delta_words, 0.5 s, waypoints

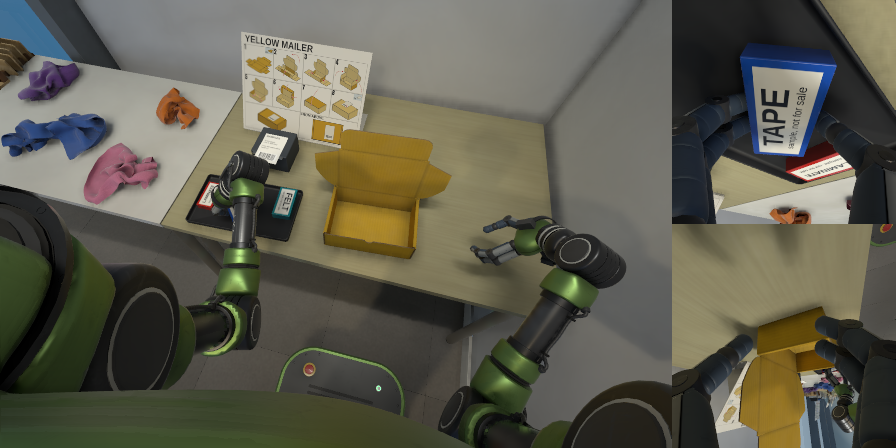R 361 669 327, -49 82 31, -54 0 -84, 55, tips 0 -37 146, 12 35 147, -12 35 147. L -298 782 489, -13 96 26, -90 0 -44, 50, tips 0 33 145, 12 -35 146, -12 -34 147. Base. Camera 806, 0 87 49, 100 0 0

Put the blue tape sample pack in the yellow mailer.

R open 1t500500500i500500500m500500500 L up 48 tipaway 0 close 15t500484496i500513498m500514497 B500500500
